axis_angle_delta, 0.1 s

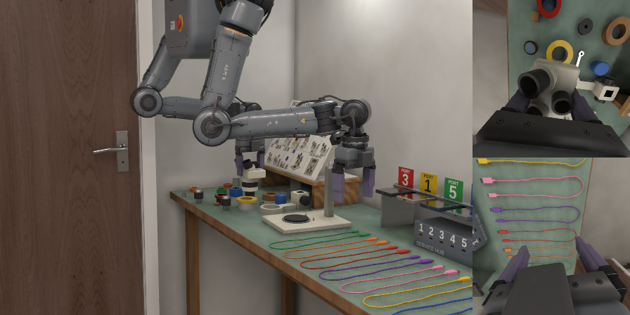R 269 -380 194, 0 0 -100, -96 -27 0, 94. L 227 248 147, 1 0 -100, 100 10 1, 69. Base. Camera -492 -1664 528, 33 93 -16, 94 -33 0

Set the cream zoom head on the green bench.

right position: 0.0 0.0 0.0
left position: -3.9 -2.8 -0.6; rotation: -0.51 0.71 -0.49 0.2; gripper: 5.9
base: 0.0 0.0 0.0
